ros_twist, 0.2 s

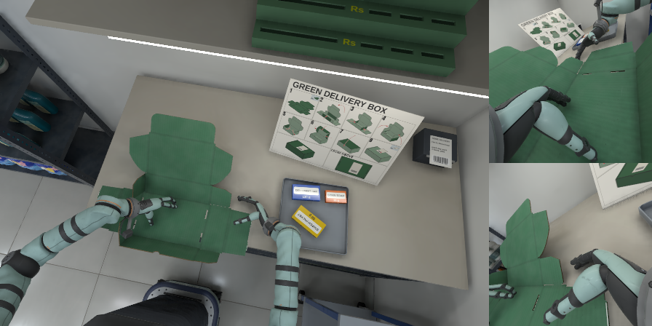R 559 -228 883, -13 96 -23, 93 4 -36, 81, tips 13 -10 103, 18 89 104, 4 89 105. L 497 27 871, -17 -25 -95, -77 64 -2, 81, tips 13 11 103, 18 -89 104, 3 -89 105. Base. Camera 384 -277 1861, 34 6 -94, 19 -98 1

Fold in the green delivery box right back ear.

right_twist: {linear: {x: 0.010, y: 0.122, z: -0.008}, angular: {x: 0.01, y: 0.01, z: 0.01}}
right_gripper: {position: 0.081}
right_thumb: {thumb_x: 0.000, thumb_y: 0.000, thumb_z: 0.000}
right_index: {index_x: 0.000, index_y: 0.000, index_z: 0.000}
right_middle: {middle_x: 0.000, middle_y: 0.000, middle_z: 0.000}
left_twist: {linear: {x: -0.003, y: 0.003, z: -0.035}, angular: {x: 0.00, y: 0.00, z: 0.00}}
left_gripper: {position: 0.081}
left_thumb: {thumb_x: 0.000, thumb_y: 0.000, thumb_z: 0.000}
left_index: {index_x: 0.000, index_y: 0.000, index_z: 0.000}
left_middle: {middle_x: 0.000, middle_y: 0.000, middle_z: 0.000}
cmd_vel: {linear: {x: 0.000, y: 0.000}, angular: {z: 0.00}}
